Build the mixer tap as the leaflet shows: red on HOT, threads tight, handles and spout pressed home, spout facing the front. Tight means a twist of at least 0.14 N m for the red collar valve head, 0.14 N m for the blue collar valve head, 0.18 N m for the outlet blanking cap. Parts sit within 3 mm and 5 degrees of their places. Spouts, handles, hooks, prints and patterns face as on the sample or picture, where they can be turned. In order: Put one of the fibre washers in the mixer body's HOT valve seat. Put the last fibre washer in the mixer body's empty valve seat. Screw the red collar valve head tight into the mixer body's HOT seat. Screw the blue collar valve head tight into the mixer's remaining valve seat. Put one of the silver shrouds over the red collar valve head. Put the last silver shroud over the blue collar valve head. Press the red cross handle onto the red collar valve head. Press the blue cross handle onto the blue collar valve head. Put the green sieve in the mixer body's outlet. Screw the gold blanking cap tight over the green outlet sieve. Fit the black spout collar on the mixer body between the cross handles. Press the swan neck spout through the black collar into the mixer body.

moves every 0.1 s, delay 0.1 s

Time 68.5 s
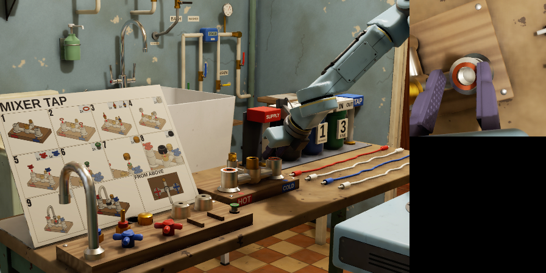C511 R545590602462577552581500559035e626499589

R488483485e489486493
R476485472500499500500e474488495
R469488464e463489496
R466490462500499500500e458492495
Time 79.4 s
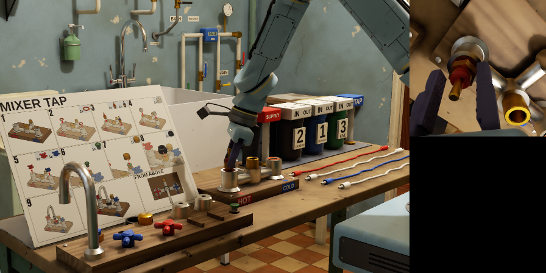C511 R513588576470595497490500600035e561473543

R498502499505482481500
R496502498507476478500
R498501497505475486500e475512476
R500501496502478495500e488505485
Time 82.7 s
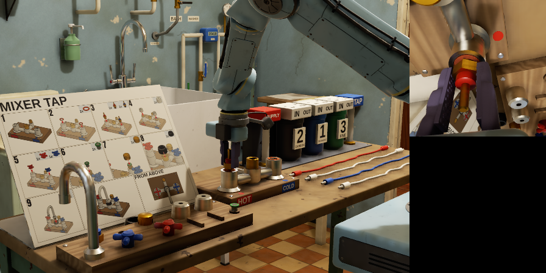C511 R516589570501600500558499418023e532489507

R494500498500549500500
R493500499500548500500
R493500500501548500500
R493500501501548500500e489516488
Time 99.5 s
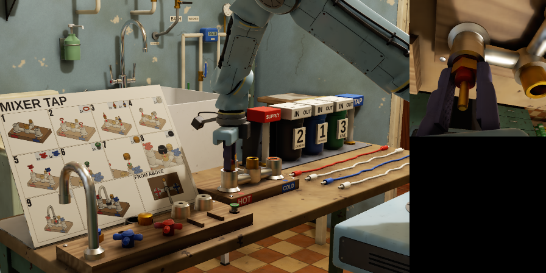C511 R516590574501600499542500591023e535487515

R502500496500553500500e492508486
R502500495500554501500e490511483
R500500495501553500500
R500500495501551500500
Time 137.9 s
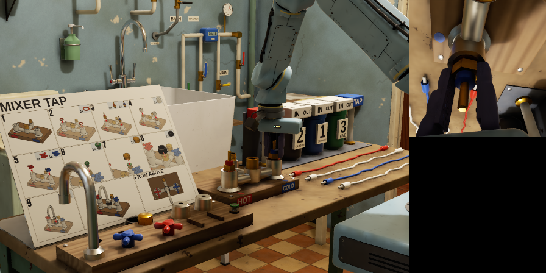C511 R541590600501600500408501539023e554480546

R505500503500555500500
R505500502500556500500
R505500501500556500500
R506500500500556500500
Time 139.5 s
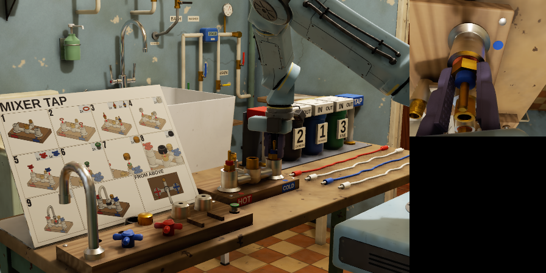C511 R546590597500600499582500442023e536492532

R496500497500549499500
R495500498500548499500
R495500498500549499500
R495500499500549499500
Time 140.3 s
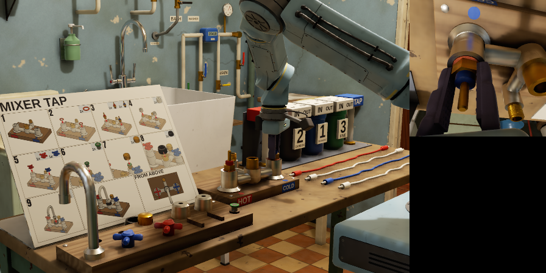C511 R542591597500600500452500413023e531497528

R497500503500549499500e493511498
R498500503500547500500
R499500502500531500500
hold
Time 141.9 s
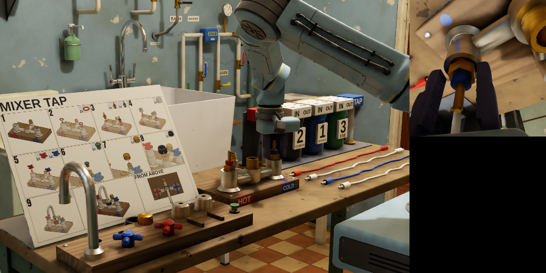C511 R540591597500600499410500457035e529500527

R505500495500453500500e515478506
R507500496500450500500e531462518
R508500497500449500500e540458525
R506499498500448500500e536467522
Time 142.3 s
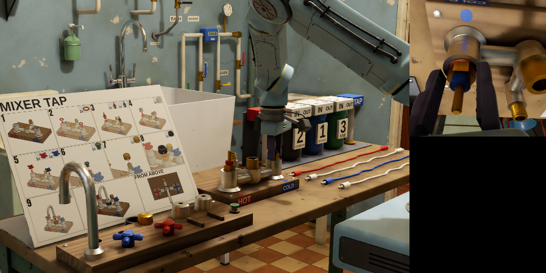C511 R542591595500600499451499413035e535492530

R506498500500449500500e525480515
R507499501500448500500e518488512
R508500502500448500500e516491511
R505500503500455500500e513493511
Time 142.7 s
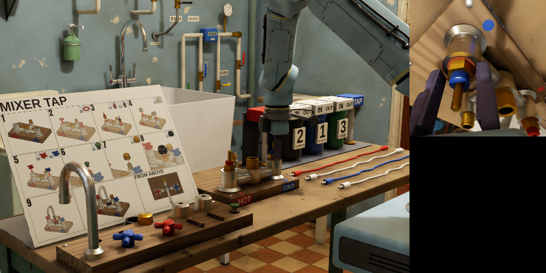C511 R544590595501600499525499403035e547482538

R501500505500468500500e508497509
R500500505500482500500
hold
R500500500
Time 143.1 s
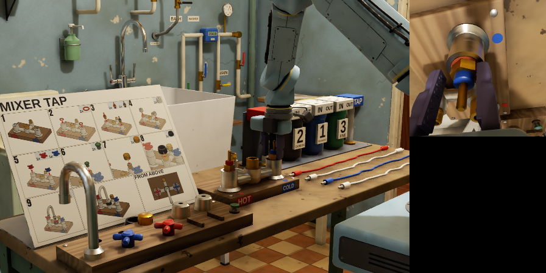C511 R546591597501600499570499429035e551480541

hold
R500500500500500500479
hold
hold
hold
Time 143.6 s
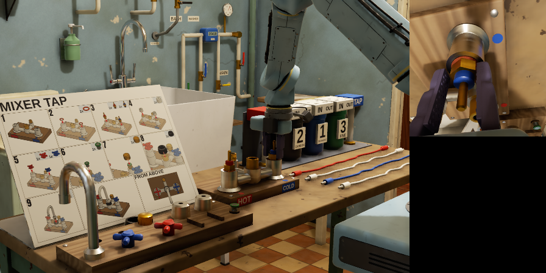C511 R546590597501600499570499429025e551480541

hold
hold
hold
hold
R499500498500520501500
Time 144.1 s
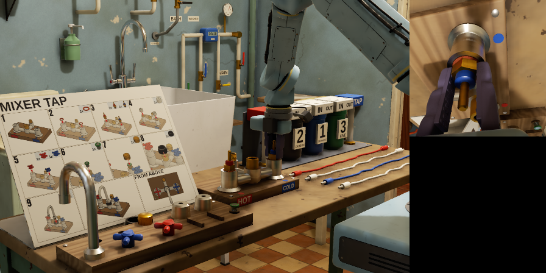C511 R546590597501600500570499429023e551480541

R497500497500540501500
R496500497500548501500
R495500498500549501500
R495500499500550500500
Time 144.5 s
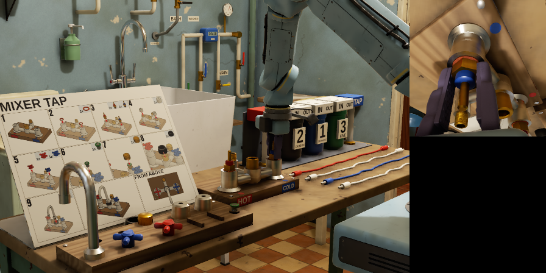C511 R544591596500600499531499405023e547482538

R495500500500550500500
R495500501500549500500
R496500501500548500500
R496500502500549500500
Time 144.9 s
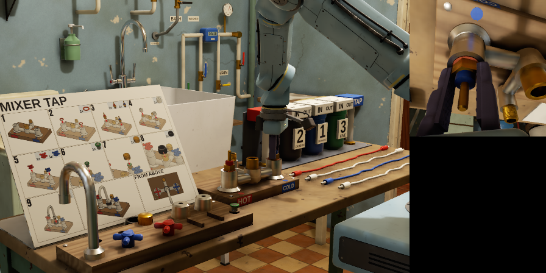C511 R542591596500600500459500409023e542486535

R497500503500546500500
R498500502500529500500
R499500500500511500500
hold
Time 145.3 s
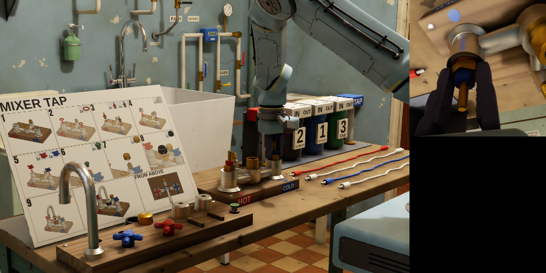C511 R541591597500600500416500446024e538490533

hold
R500500500500503500511
hold
hold
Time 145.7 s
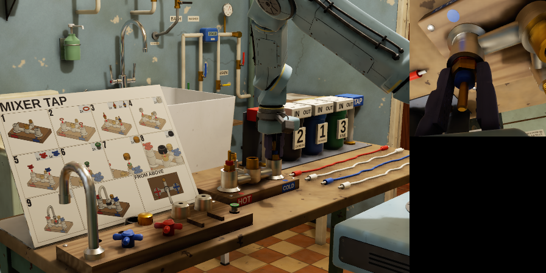C511 R541591597500600500415500448024e538490533

hold
hold
hold
hold
R499491499500500500515
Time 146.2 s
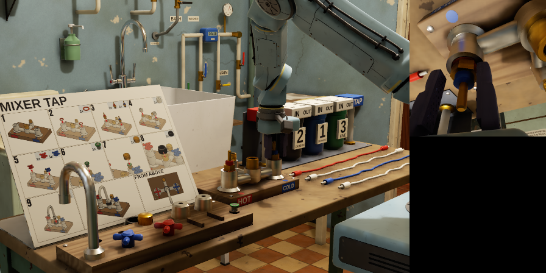C511 R541591597500600500414500450035e538490533

R498482498
R498475499
R497472498500496500500e512482491
R491475488500479500500
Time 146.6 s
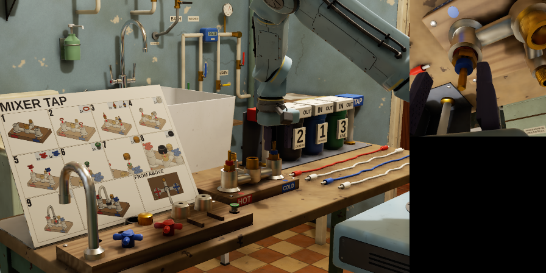C511 R540585597500600500414500450050e540486530

R484482476500460500500
R479491471500450500500
R480496472500448500500
R482500475500449500500
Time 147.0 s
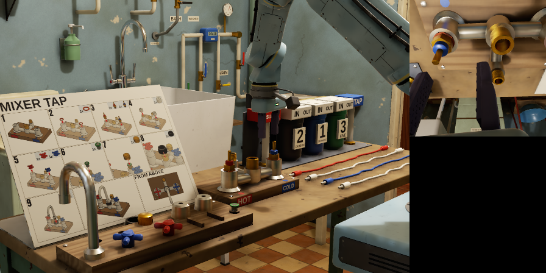C511 R534576589500600500449500414050e545478523

R482502475500448500500
R483503477500448500500
R484503478500449500500e509491496
R484503478500448500500e509492498
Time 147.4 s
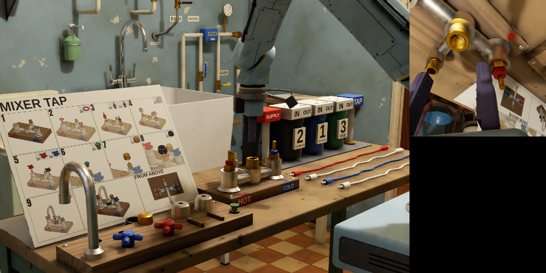C511 R527576578500600500523500403050e547474518

R485504479501449499500e506494498
R486505480503451498500e502496493
R487505482506454496500e499498487
R488505484510457496500e495501476
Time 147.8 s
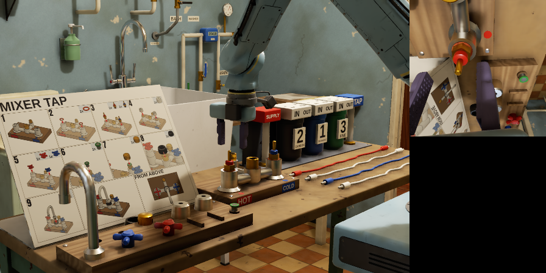C511 R521578570501600501579500439050e550471516

R487505486514458497500e491503466
R487506486515460499500e496501470
R486506487515461501500
R486506487514461503500
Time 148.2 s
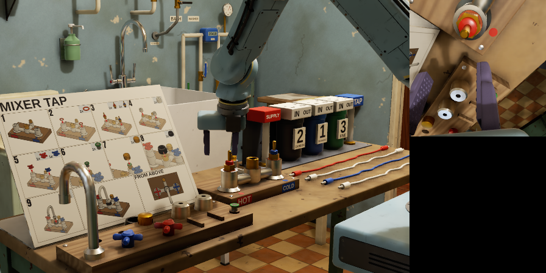C511 R515580562499598521600500506050e548472505

R486506486513462505500
R486508485511464507500
R486509486510466508500
R488507488508472507500
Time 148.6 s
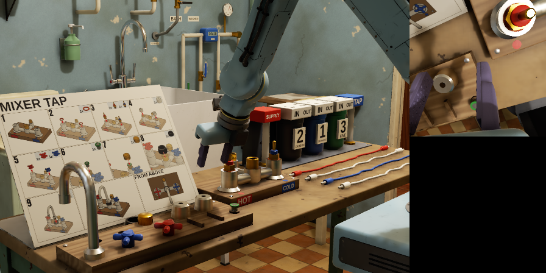C511 R509583557480592533584499554050e552469507

R490506490505479506500
R492506491503483506500
R493506492503483506500
R494507493503484505500
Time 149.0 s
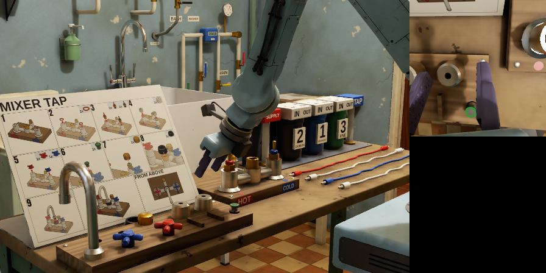C511 R504587551457585529555500583050e556468522

R494508494502486505500e514514556
R494509493501486505500e516520561
R495508494501486505500e518525562
R495508494501486505500e519531561
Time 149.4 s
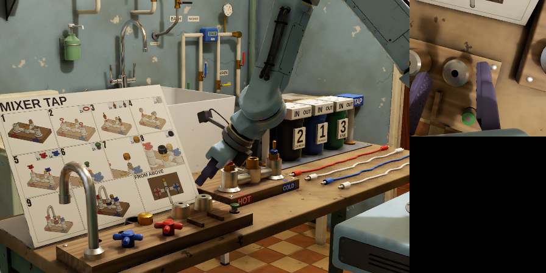C511 R501590548445581521535500594050e562474545

R495510494501487504500e520538561
R497507497501491503500e516530543
hold
hold
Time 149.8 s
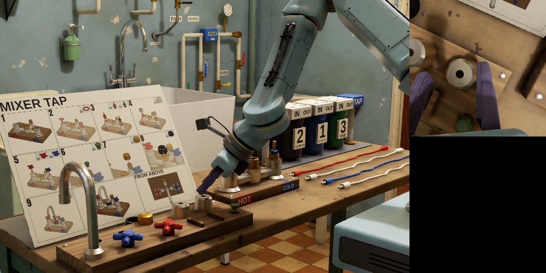C511 R500593546437577512518500598050e569487568

hold
R500501499
hold
R499502500
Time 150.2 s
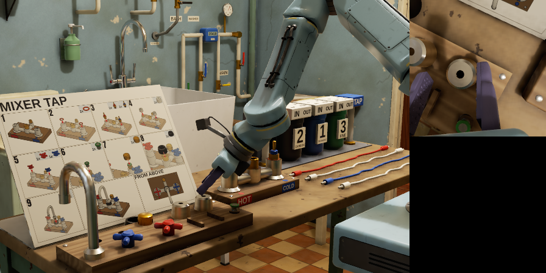C511 R499593545437576511517500598050e570487569

R499505500e499508507
R499510499499500500500e499515512
R499514499e498522516
R499516498e498526518
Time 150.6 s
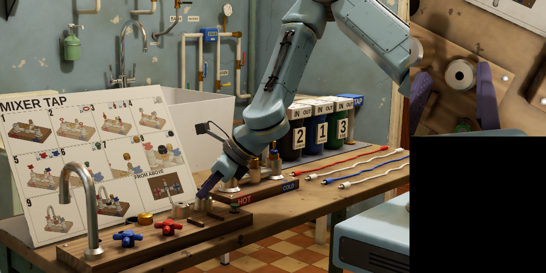C511 R499596545437577511517501598050e569491571

R499513498e499524516
R500509498e500518511
R500504498e500509505
hold
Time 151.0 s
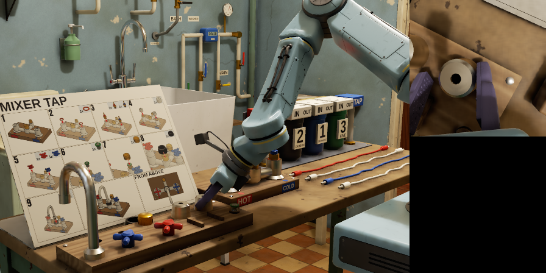C511 R499601544437577511517501598050e569500578

hold
R500500500500500500484
hold
hold
hold
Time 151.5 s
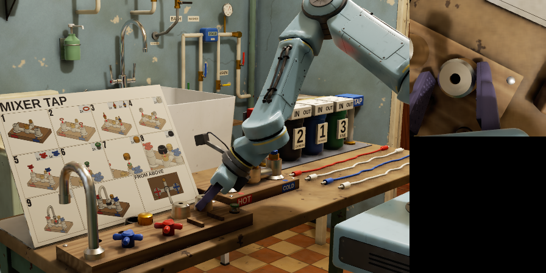C511 R499601544437577511517500598043e569501578

hold
hold
R500492501500501500495
R501482502500502500500
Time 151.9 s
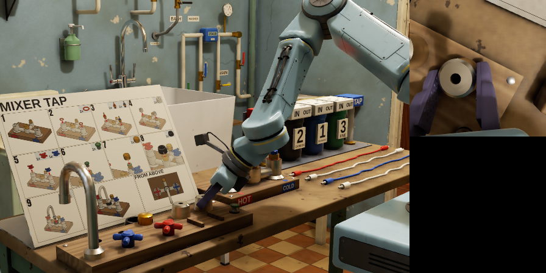C511 R499601544437577511517500598037e569501578

R503469506500505500500
R506461512500509500500
R512459521500512500500
R516462529500514500500
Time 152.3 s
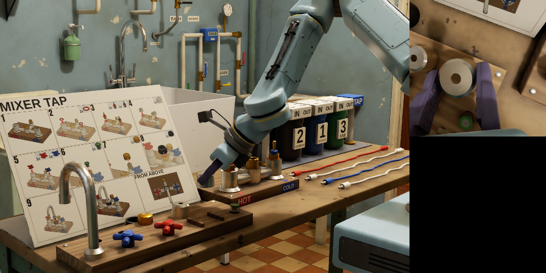C511 R500589547438577516525500597037e574488572

R520469537500515500500e533470486
R522475541500516500500
R523485543500514500500
R521492540500512500500
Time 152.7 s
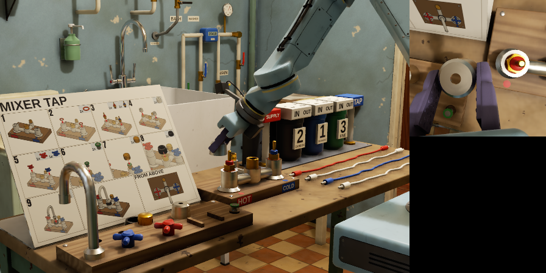C511 R509574564443577530548501588037e588475566

R517500532500508500500
R511506520500505500500
R505506510
R501502503501501500500
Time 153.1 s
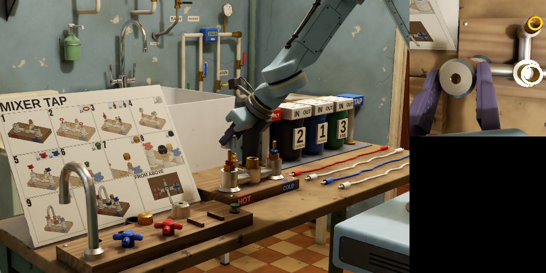C511 R516575576447577536557501582037e595473567

hold
hold
R500506500
R500512500
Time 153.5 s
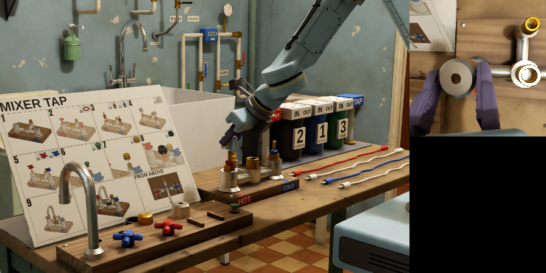C511 R516575576447576537557500582037e595474567

R499516500500499499500
R499517500
R500517500
R501517500
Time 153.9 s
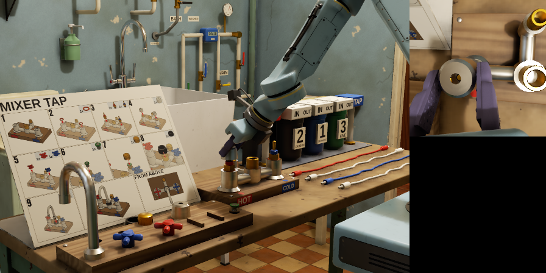C511 R515582576448577536557500582037e592479572

R500515500
R500512500
R500507500
hold
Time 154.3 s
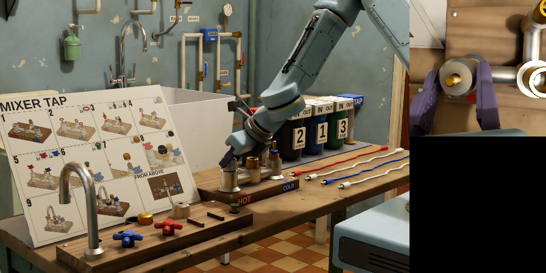C511 R516588576447577536557500582037e590485576

hold
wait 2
R500500500500501500510
R500500500500501500509
hold
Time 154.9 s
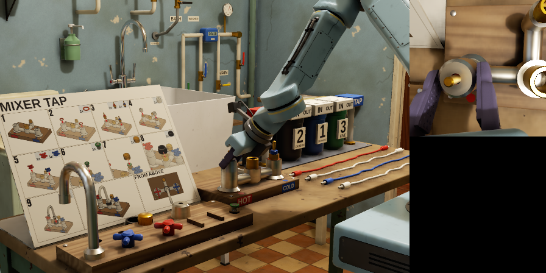C511 R516588576448577537557500582040e590485577

hold
hold
hold
R501492501500499500504e508495498
R502483502
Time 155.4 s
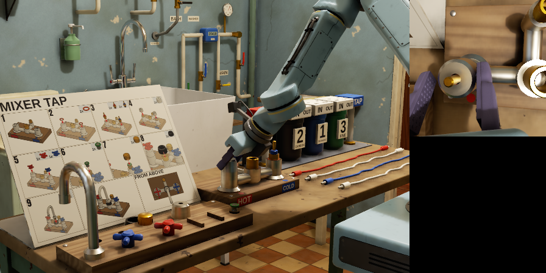C511 R516588576448577537557500582047e590485577

R502475502
R498471498
R489474484500498500500
R479479468500496500500
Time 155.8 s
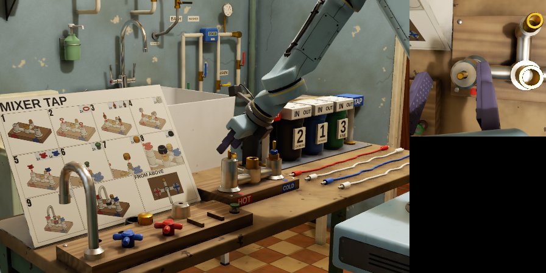C511 R516577576447577536557500582050e594477570

R473489459500494500500
R472497456500493500500
R471505455500492500500e468508495
R471510455500492500500
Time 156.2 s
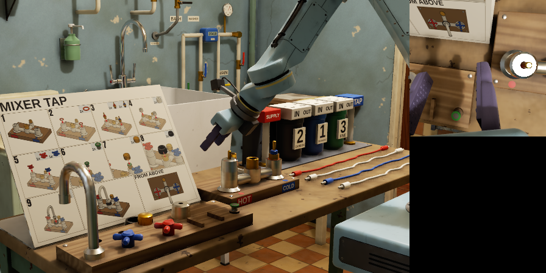C511 R504573558444577531549500587050e585472562

R473516457500492501500
R475522459500492501500
R478529465500493500500
R482533473500494500500
